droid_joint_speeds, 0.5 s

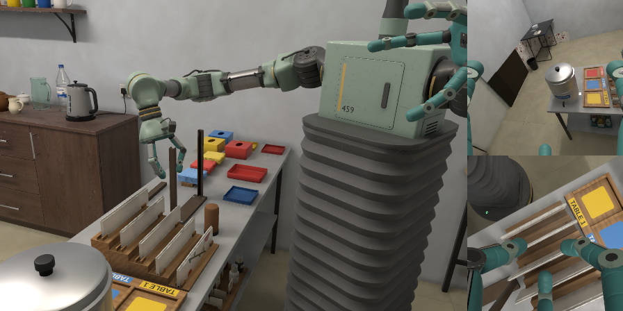R joints 55 62 -50 92 -122 114 -164, 461 -361 301, -7 37 -93, 87 -43 -23, 43, tips 0 -32 147, 24 14 147, -24 14 147. L joints 59 59 -3 141 -122 93 -77, 422 211 656, 74 -61 -29, -59 -79 15, 142, tips 0 82 147, 71 -41 147, -71 -41 147. Torso joints 497. Base. Camera 957 450 694, -64 -69 -34, -75 66 4

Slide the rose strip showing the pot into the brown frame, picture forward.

[-0.43, 0.10, 0.05, 0.25, -0.46, -0.35, 0.91, 0.73, 0.000, 0.012, 0.001, 0.009, 0.004, 0.003, -0.009, 0.004, 0.003, 0.00, 0.00, 0.00, 0.00, 0.00, 0.00, 0.00, 0.00, 0.000, 0.000, 0.000, 0.000, 0.000, 0.000, 0.000, 0.000, 0.000, -0.001, 0.000, 0.000, 0.000]
